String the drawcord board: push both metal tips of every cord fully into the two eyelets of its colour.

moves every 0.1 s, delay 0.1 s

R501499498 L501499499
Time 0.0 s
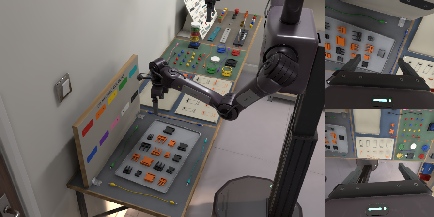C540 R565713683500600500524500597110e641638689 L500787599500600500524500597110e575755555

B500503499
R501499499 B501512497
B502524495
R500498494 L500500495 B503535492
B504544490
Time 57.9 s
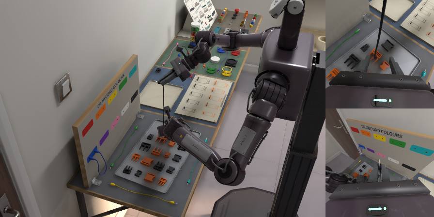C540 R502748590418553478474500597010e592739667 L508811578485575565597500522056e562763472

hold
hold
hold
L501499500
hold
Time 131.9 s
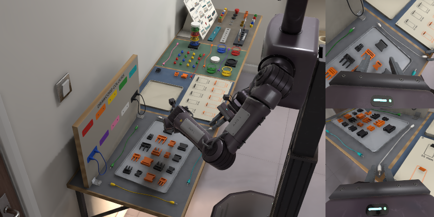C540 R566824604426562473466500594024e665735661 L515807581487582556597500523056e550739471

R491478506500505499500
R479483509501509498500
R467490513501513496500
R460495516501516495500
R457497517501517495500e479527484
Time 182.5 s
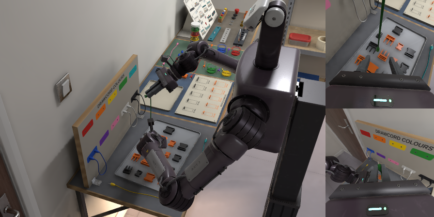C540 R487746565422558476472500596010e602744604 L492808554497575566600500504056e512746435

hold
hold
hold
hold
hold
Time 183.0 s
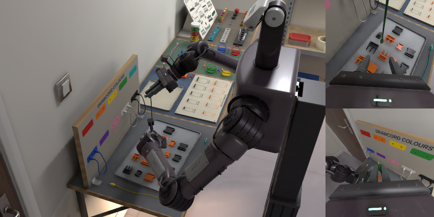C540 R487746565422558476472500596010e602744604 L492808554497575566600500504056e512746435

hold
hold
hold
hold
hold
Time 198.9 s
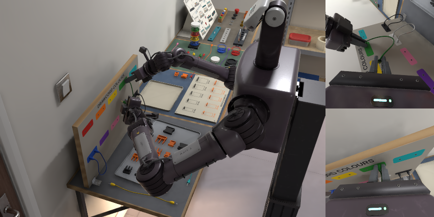C540 R463755606426561527548521585010e587749597 L464761573472530591475589463010e496726435

hold
R501499499500500500500
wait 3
R501499499500500500514
hold
hold
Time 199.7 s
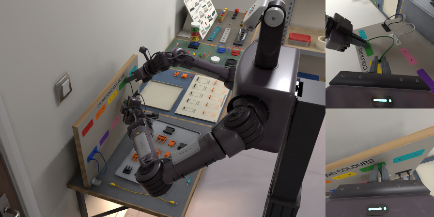C540 R463755606426561527548521585010e587749597 L464761573472530591475589463010e496726435

hold
hold
hold
R502498498
R507496497
R514494496501500500500
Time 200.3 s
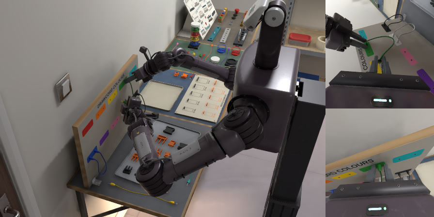C540 R464755606426561527548521585024e588749597 L464761573472530591475589463010e496726435

R523493495501499499500
R531497499501497497500 L503498501500499500500
R535508506501494495500 L504497507502497499500
R537518514502491493500e521500502 L507496516503495498500
R539526520502488491500e525494510 L509494527505492498500
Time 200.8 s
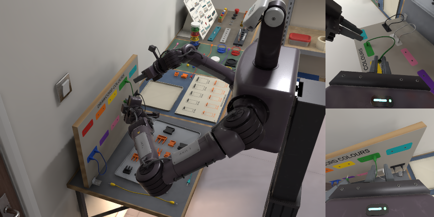C540 R479756607427565523543517588024e598752594 L465760575470529591477590464010e496728438

R540529523502487490500e526491512 L510492534506489497500
R540530524503487490500 L509492535507488497500
R540530523503486490500 L504492530506490498500
R540529522503486490500 L497494520504494499500
R538528521504487491500 L491496511502497499500
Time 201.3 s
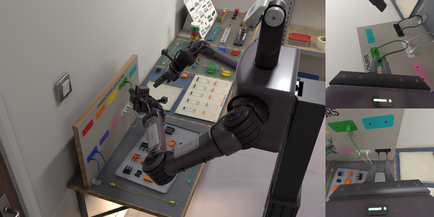C540 R501772619437577509522507597024e614746600 L469757593455522587488595470010e501735456

R536527520504488491500e523480514 L490498505
R532523517503489492500e519478516 L493498502
R524516513502492495500 L497499499
R515510508501495497500
R507503503
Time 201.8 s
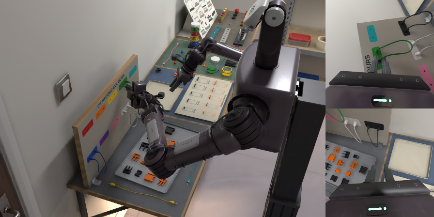C540 R517785629446584501502500600024e624738604 L465756596454521586489595471010e501734459

hold
hold
hold
L501499499
hold
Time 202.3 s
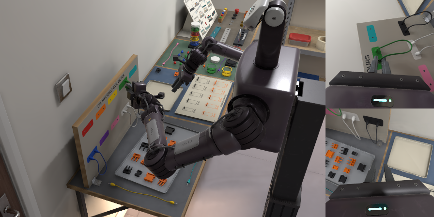C540 R518785629447585501501500600024e624738604 L465756596454521586489595471010e501734459

hold
R501499498
L500499499
L498499499501500501500
L498499499
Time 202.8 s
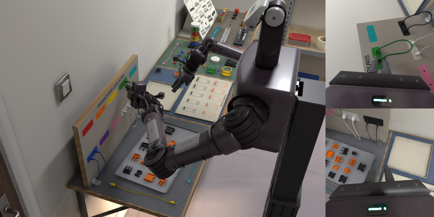C540 R518785629447585501501500600024e624738604 L465756596454521586489595471010e501734459

L498499500
L498499500
L498499499
L498499499
L498498499
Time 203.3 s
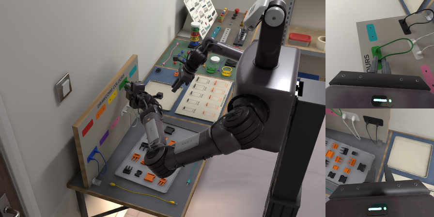C540 R518785629447585501501500600024e624738604 L464756597454520587488595472010e501734460

L499498500
L499499500
L498499500
L497499500
L496499501
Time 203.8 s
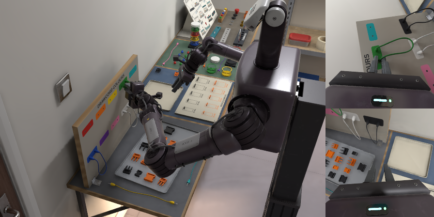C540 R518785629447585501501500600024e624738604 L463756597454520586488595471010e501734460

hold
L499498500
hold
hold
hold
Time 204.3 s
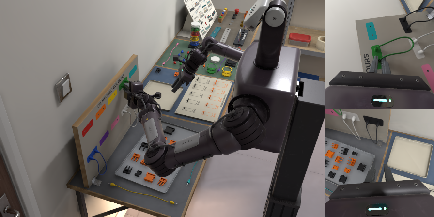C540 R518785629447585501501500600024e624738604 L462756597454520586488595471010e501733460

hold
hold
hold
hold
L498498500
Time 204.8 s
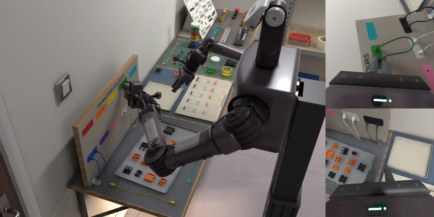C540 R518785629447585501501500600024e624738604 L462756597454520586488595471010e501733460

L496498501
L494498502
L493498502
L492498503
L490498503
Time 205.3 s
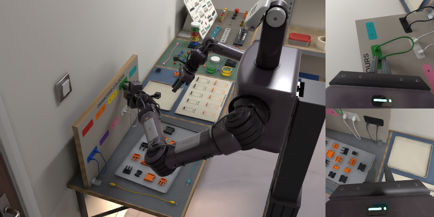C540 R518785629447585501501500600024e624738604 L462756597455521587488595471010e501733461

L488498504
L486498505
L485498505
L484498505
L482498506
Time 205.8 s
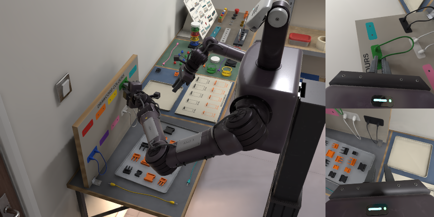C540 R519785629447585501501500600024e624738604 L461756598455521587488595471011e501732463

L499501500500500500500
hold
hold
hold
hold
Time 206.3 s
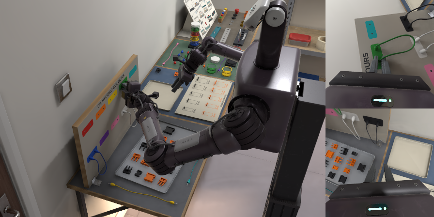C540 R518785629447585501501500600024e624738604 L460756598455520587488595472010e500733462

hold
hold
hold
hold
hold
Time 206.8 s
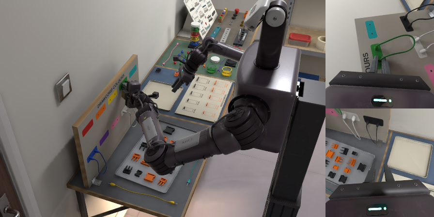C540 R518785629447585501501500600024e624738604 L460756598455520587488595472010e501733462

hold
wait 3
L500499499
hold
hold
hold
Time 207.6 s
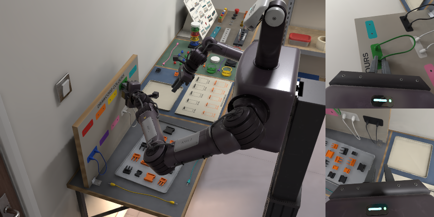C540 R518785629447585501501500600024e624738604 L460756598455521587488595471010e500733462

L501499498
hold
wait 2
L501499498500500500514
hold
hold
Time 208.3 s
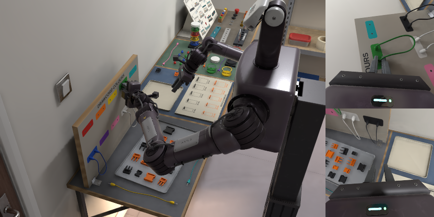C540 R518785629447585501501500600024e624738604 L460756598455521587488595471010e500733461

hold
hold
hold
R501499499500500500532
R502502498500498501500 L502499497
R505507496500496503500 L505499494
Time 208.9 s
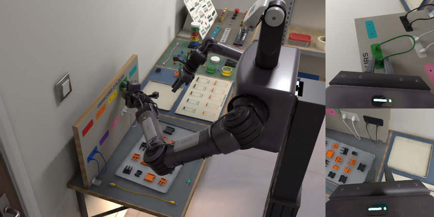C540 R518786629447585500500500600024e624738604 L460756598455521587488595471024e500733461

R509515493500491506500 L512499488500500499500
R514522491499486509500 L520499482501501497500
R516526490498484511500 L528504482501503493500
R516527489498484512500 L536512485501506487504
R514524491498486510500 L541518489501507481500
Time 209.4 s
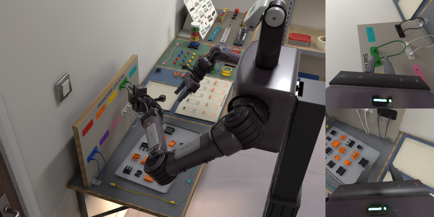C540 R525798625435574483476500597056e632741597 L472759590462525589498596472024e502736451

R510517493498490507500 L544523491500508478500
R505508496499495503500 L546525493498508477500
R502502497500498501500 L547526492497508476500
L547526491495507477500e506506497
L547526491494506478500e505506500
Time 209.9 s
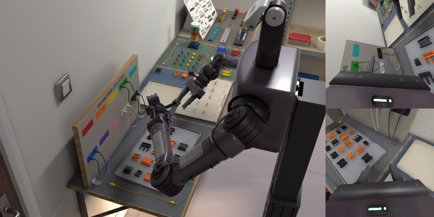C540 R527803623432569475466500594056e633741596 L497773585489541591535587465028e506742445

L546525492493505478500
L546526492491504478500
L544526492489504479500
L543529492488504480500
L541529493486503480500
